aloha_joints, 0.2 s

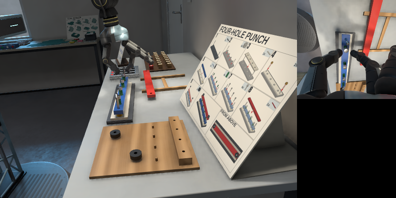R joints -22 40 -10 124 29 12 -19, 602 119 103, 11 1 -99, 99 8 11, 23, tips 0 -24 176, 30 124 157, 0 22 178, -30 125 157. Torso joints 590. Base. Camera 768 -801 360, -7 91 -40, 100 4 -8
[-0.377, 0.701, -0.182, 2.157, 0.509, 0.212, -0.333, 0.15, 0.000, -0.024, 0.176, 0.030, 0.124, 0.157, 0.000, 0.022, 0.178, -0.030, 0.125, 0.157, 0.590, 0.000, 0.000, 0.000]

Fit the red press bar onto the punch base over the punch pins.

[-0.382, 0.699, -0.187, 2.156, 0.507, 0.217, -0.331, 0.15, 0.000, -0.024, 0.176, 0.030, 0.124, 0.158, 0.000, 0.021, 0.178, -0.030, 0.124, 0.157, 0.590, 0.000, 0.000, 0.000]
